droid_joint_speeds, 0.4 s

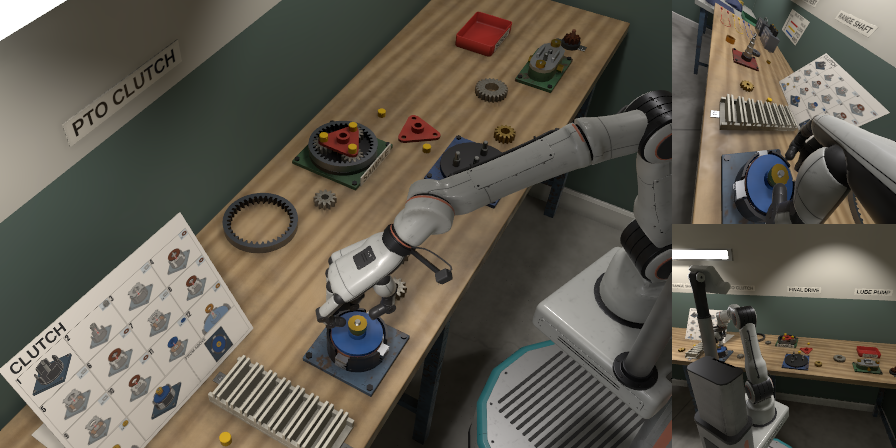R joints -64 13 98 -4 37 -18, 314 598 97, 1 1 -100, 36 93 1, 27, tips 23 33 155, 23 100 156, 9 62 105, -14 57 93, -30 55 85. Torso joints 399. Base. Camera -320 1146 1275, 54 -42 -73, -62 -79 0

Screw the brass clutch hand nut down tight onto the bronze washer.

[0.01, 0.04, 0.08, 0.10, -0.15, -0.04, 0.80, 0.000, 0.000, 0.000, 0.000, 0.000, 0.000, 0.000, 0.000, 0.000, 0.000, 0.000, 0.000, 0.000, 0.000, 0.000, 0.000, 0.000, 0.000, 0.000]
